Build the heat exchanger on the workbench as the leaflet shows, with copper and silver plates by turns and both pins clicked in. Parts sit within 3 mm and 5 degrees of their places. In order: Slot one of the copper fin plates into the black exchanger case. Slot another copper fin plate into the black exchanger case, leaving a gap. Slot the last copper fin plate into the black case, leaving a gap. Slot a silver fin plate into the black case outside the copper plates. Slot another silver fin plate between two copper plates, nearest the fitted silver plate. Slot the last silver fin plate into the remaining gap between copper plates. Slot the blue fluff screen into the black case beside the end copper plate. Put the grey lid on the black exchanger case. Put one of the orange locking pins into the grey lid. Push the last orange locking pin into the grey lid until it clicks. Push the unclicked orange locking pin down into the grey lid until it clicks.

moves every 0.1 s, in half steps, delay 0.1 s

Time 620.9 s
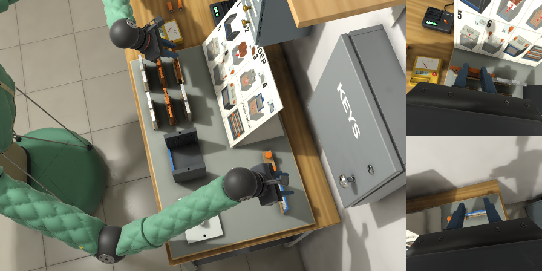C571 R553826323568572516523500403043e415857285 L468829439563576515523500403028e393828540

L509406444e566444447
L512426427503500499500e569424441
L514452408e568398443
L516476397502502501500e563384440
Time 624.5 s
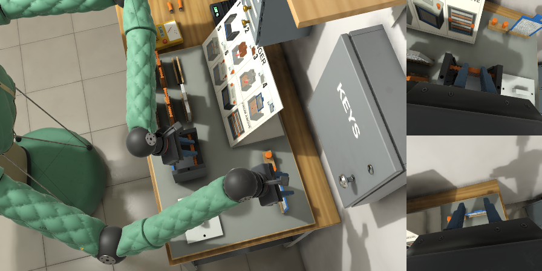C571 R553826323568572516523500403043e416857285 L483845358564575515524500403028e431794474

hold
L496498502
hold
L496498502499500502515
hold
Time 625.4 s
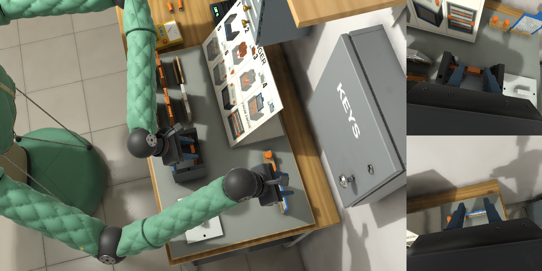C571 R553826323568572516523500403043e416857285 L483846358564576515524500403043e431795474

L497468505
L492448516
L484434530
L470456557e491478549
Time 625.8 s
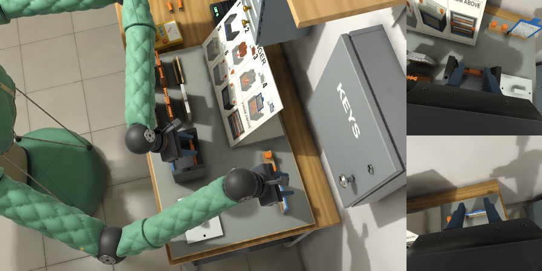C571 R553826323568572516523500403043e416857285 L482836361564576515524500403043e430790478

L459490578
L457506589
L457510589
L454510589
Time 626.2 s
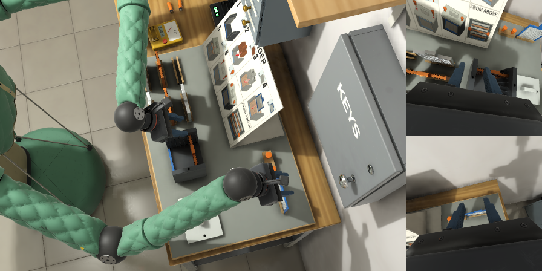C571 R553826323568572516523500403043e416857285 L474836376564575515523499403043e427789491

L454508589
L455508588e466504582
L459508583e464504577
L469504561
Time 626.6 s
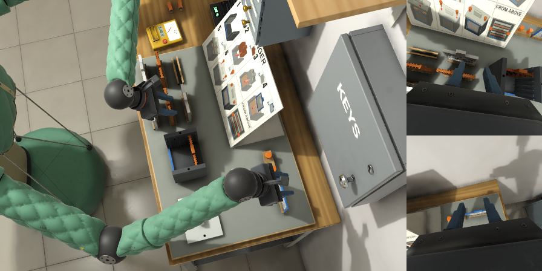C571 R553826323568572516523500403043e416857285 L466838394564575515523499403043e421790509

L479504541
L488500519
L496498507
hold
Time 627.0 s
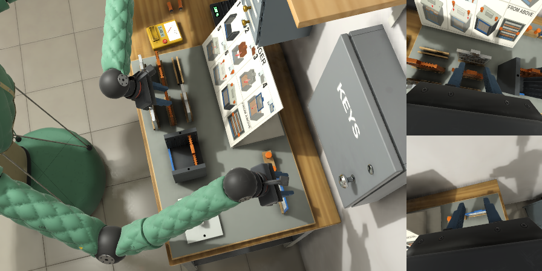C571 R553826323568572516523500403043e415857285 L462839402564576515523500403043e416791518

hold
hold
hold
L496496502
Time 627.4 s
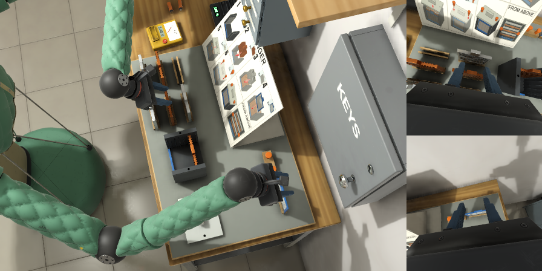C571 R553826323568572516523500403043e415857285 L462839402564576515524500403043e416791518

hold
hold
L496514502
L498532503
L498540503
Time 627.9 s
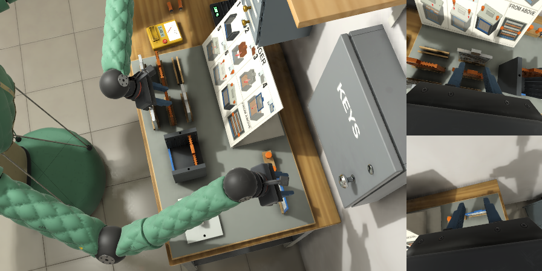C571 R553826323568572516523500403043e415857285 L462843402563576515524500403043e416793519

L499534502
L497518501
L497504501501502498500
hold
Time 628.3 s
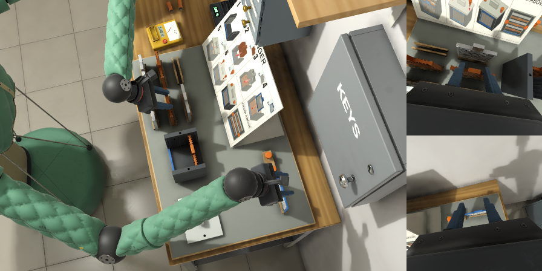C571 R553826323568572516523500403043e415857285 L462848402564576515524500403043e416796518

L497496501500500500500
L497496501500500500478
hold
hold
hold
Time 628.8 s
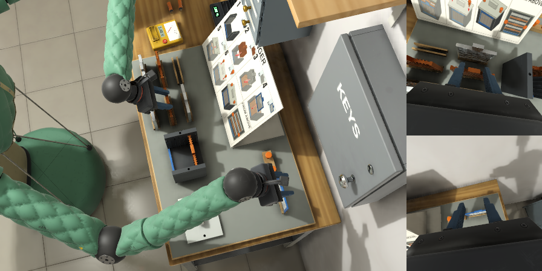C571 R553826323568572516523500403043e415857285 L462848402564575515523500403043e416796518

hold
hold
hold
hold
L498496503
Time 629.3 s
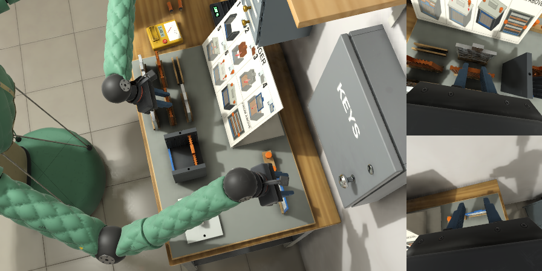C571 R553826323568572516523500403043e415857285 L462848402564575515523500403028e416796518

L498482503500500500492
L497462501e502484497
L499434494e505466496
L501412487e509454485
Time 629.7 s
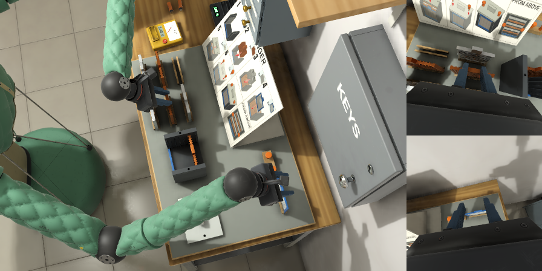C571 R553826323568572516523500403043e415857285 L462843402564575515523500403028e416794519

Re505498508 L505402477e513454475
L509398466e518452459
L514410450502500501500
L517424438503500499500
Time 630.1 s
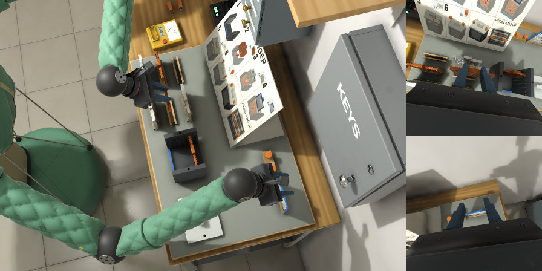C571 R553826323568572516523500403043e415857285 L464823396564575516523501403028e418782514

L522446422503500499500
L525468410504500500500
L527486406504500500500
L528496405504500498500e529494396
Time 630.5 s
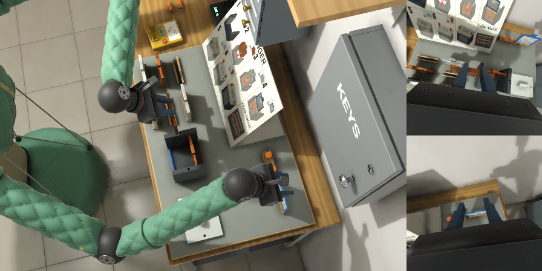C571 R553826323568572516523500403043e415857285 L469814378563576518523504403028e425776497

L526506408504502498500
L524510416503502499500
L517514438
L510512461500500500500
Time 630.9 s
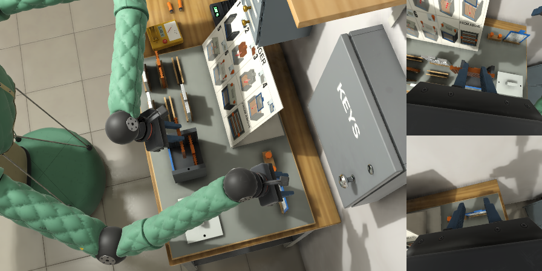C571 R553826323568572516523500403043e416857285 L475816359563575520523507403028e430774476

L502506485
hold
hold
L497496501
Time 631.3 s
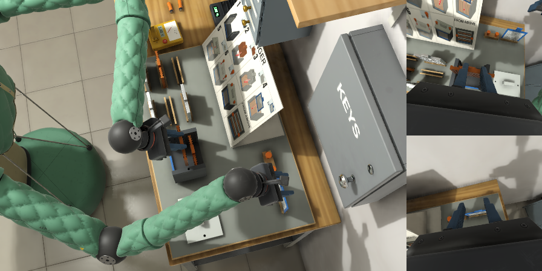C571 R553826323568572516523500403043e416857285 L476818355563575520523507403028e431776470

hold
hold
hold
L499496502
hold
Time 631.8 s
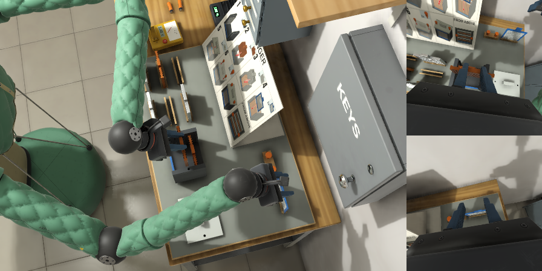C571 R553826323568572516523500403043e415857285 L476818355563575520523507403028e431776470

hold
hold
L496502502
L497508501
L498512499
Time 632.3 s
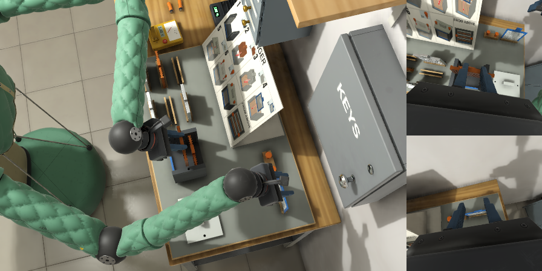C571 R553826323568572516523500403043e416857285 L477818355563575520523507403028e431776470

L498514496
L496516502495500497500
L495520509489500495500
L495528511488500497500
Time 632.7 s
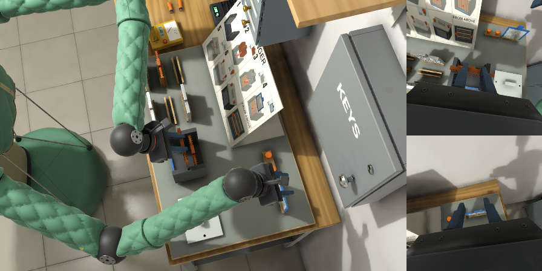C571 R553826323568572516523500403043e416857285 L477822355563575520523506403028e431778470

L495534509
L495532504
L496526502
L497524501
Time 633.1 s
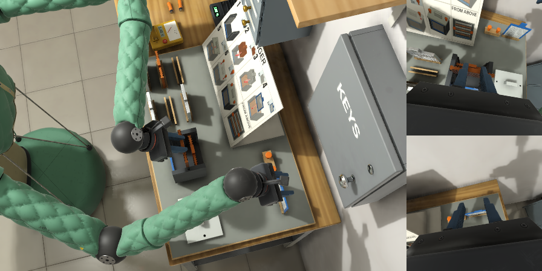C571 R553826323568572516523500403043e415857285 L476829356564575516523501403028e431784473

L496522502497500501500
L496524502
L496528502
L497542501
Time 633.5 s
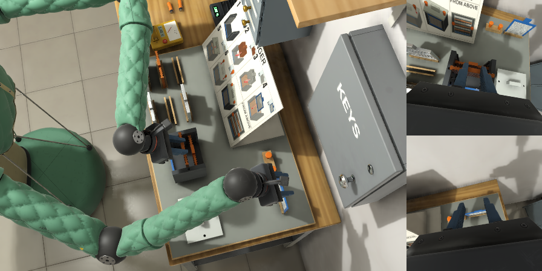C571 R553826323568572516523500403043e415857285 L476835356564575515523500403028e431787474

L497552501
L496540502500500500500e500528493
L496524502e500514496
Le500508496
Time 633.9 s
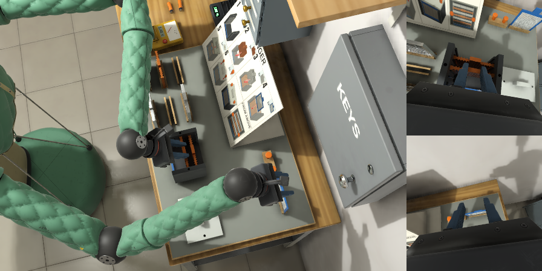C571 R553826323568572516523500403043e415857285 L476845356564575515523500403028e431793473

hold
hold
hold
L497498501500500500515
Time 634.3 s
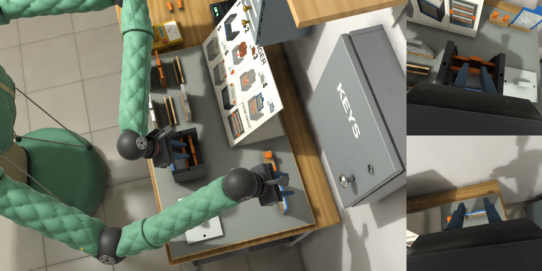C571 R553826323568572516523500403043e415857285 L476846356564575515523500403028e431793473

L497496501
hold
L498494503
L496480502
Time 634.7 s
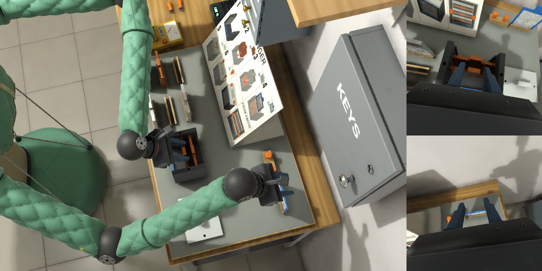C571 R553826323568572516523500403043e415857285 L476846356564575515523500403043e431793473

L496462502
L494438513
L489426529
L482444559
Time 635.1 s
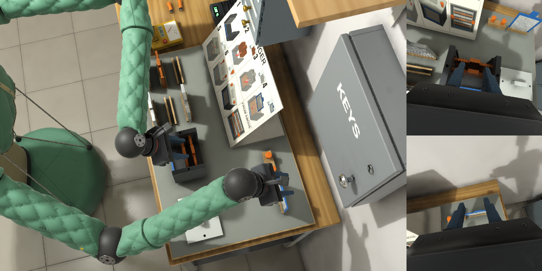C571 R553826323568572516523500403043e415857285 L476837358564575515522500403043e431787477

L473482586
L471502604e476508596
L469506603499500502500e473506594
L469508600e471508593
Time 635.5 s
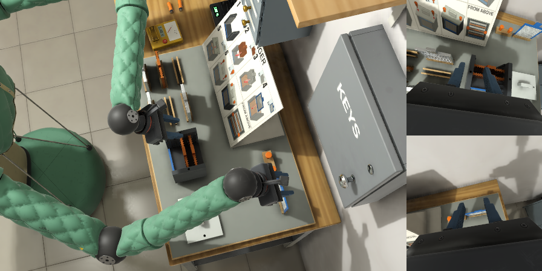C571 R553826323568572516523500403043e415856285 L471833376565575515522500403043e426786496

L469508600e464514593
L469508600e458512594
L469506600501498503500e455508592
L469508603e449510593
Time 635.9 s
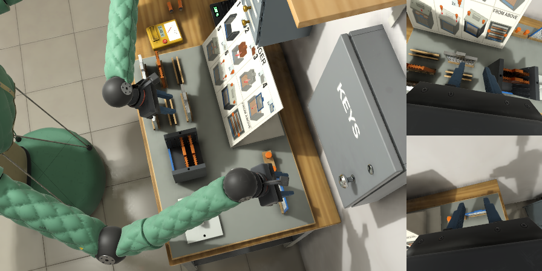C571 R553826323568572516523500403043e415857285 L465835395564575514522500402043e419786512

L469506603e445508597
L470508602e440508594
L469508603
L470508599
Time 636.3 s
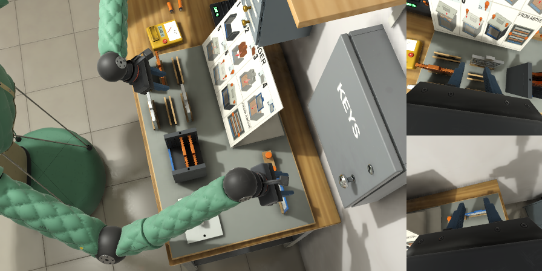C571 R553826323568572516523500403043e415857285 L459837417563576515523500403043e407787533

L470506594
L476504572e443502561
L485502547
L494500522
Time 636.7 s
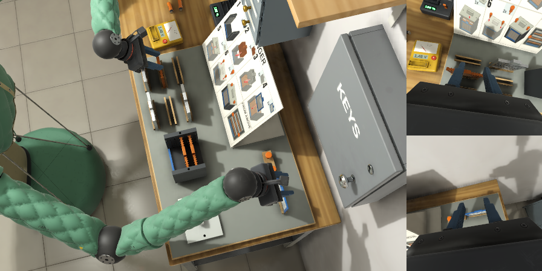C571 R553826323568572516523500403043e415857285 L454839436563576515523500403043e393788550

L498498508
hold
hold
L498514499499500502500
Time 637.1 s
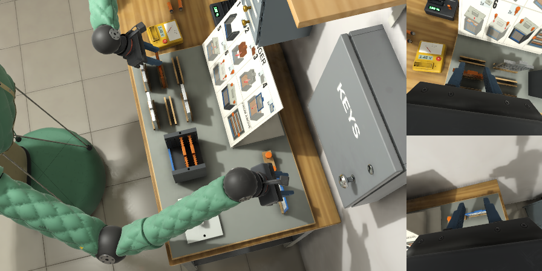C571 R553826323568572516523500403043e416857285 L453839439563576515523500403043e390788553

L498532499
L499538502
L499532502
L497520501
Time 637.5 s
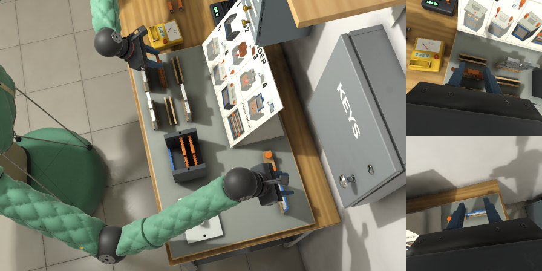C571 R553826323568572516523500403043e416857285 L454845439562577515523500403043e390791552

hold
hold
hold
L497498501500500500478
hold
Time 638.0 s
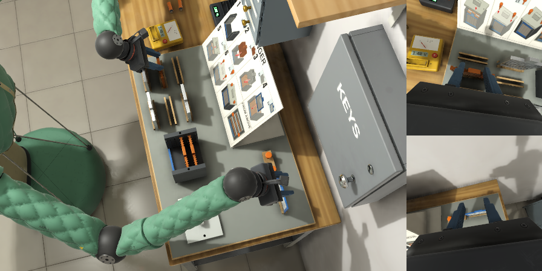C571 R553826323568572516523500403043e416857285 L454848439562577515523500403043e390793552

hold
hold
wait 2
L497494501500500500492
L497480501e503490495
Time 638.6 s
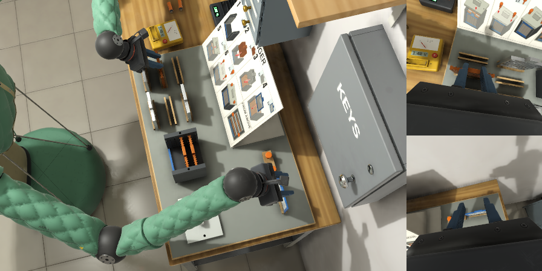C571 R553826323568572516523500403043e416857285 L454848439562577515523500403028e390793552

Re505494510 L498458499e504478498
L500430493e509466494
L499412486e514460485
L505390473e523452479
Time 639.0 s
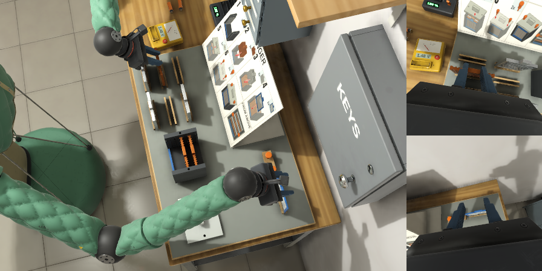C571 R553826323568572516523500403043e415857285 L453841438562577515523500403028e390789552

L504398463e532452463
L509410444501500498500e546454448
L514426428503500499500
L517454412
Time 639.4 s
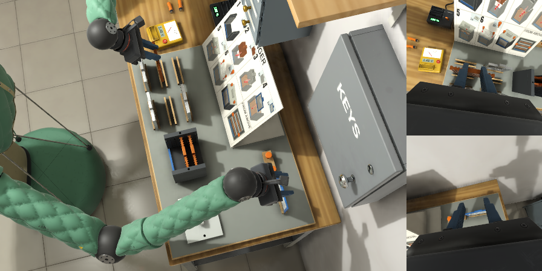C571 R553826323568572516523500403043e415857285 L455820430562577515523500403028e397777545

L518476398503500499500
L517492396503500499500e570494398
L517494396e564496396
L517496396503500499500e559498397
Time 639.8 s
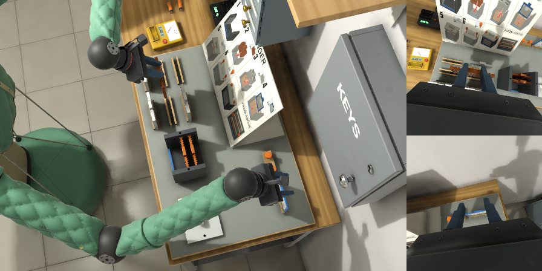C571 R553826323568572516523500403043e415857285 L459814410562577517523503403028e411772525

L517496400e551500398
L516496397e546500395
L518496398500502500500
L518498398502502501500
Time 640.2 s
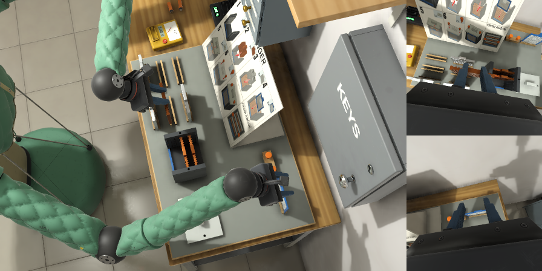C571 R553826323568572516523500403043e415857285 L464814387562577518523504403028e422770502

L517498396
L515504399503500499500
L516512406
L511514429
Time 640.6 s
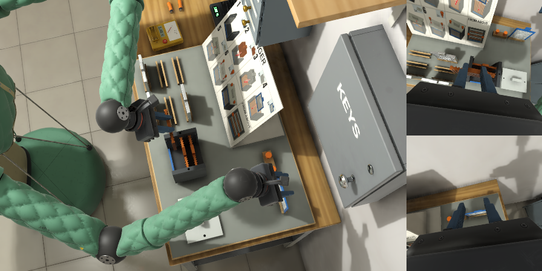C571 R553826323568572516523500403043e415857285 L468815365561577519523506403028e429770480

L506510457
L502504482500502500500
hold
hold
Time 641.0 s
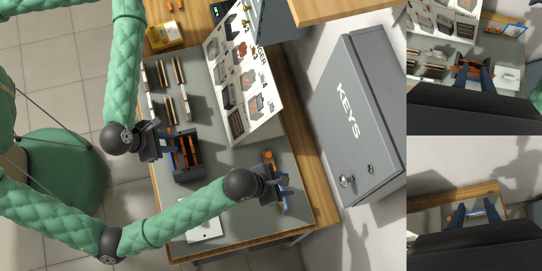C571 R553826323568572516523500403043e416857285 L470818353561577520522507403028e431772469

hold
L497504501
L497510501
L498514499
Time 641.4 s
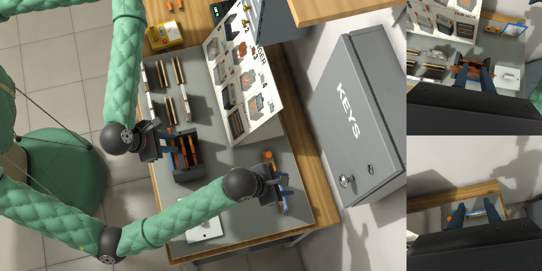C571 R553826323568572516523500403043e416857285 L470818353561577519522507403028e431772469

L498514499
L495516504494500499500
L494520510488500497500
L495528511489500498500
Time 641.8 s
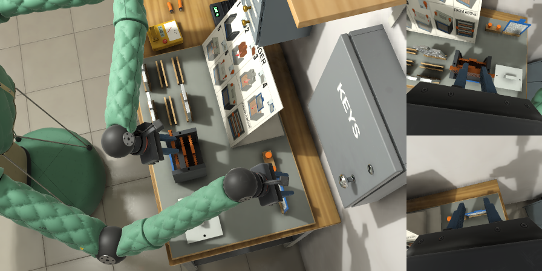C571 R553826323568572516523500403043e416857285 L470823354562577518522505403028e431777471

L495536509494500499500e501532510
L496554502e502532501
L496570502
L496572502
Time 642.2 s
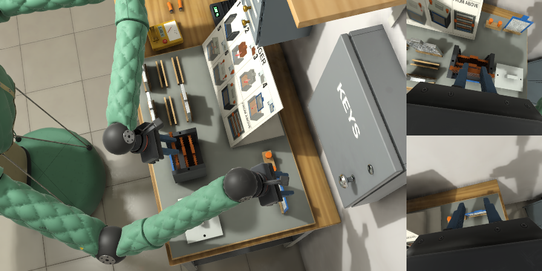C571 R553826323568572516523500403043e415857285 L470831355562577515522500403028e431781472

L496562502
L496542502
L496522502
L496508502
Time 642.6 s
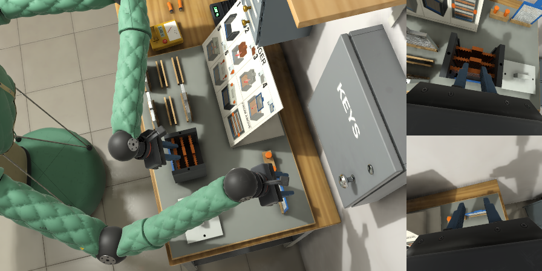C571 R553826323568572516523500403043e416857285 L470845355562577515522500403028e431788472

hold
hold
hold
L497498501500500500515
L497496501
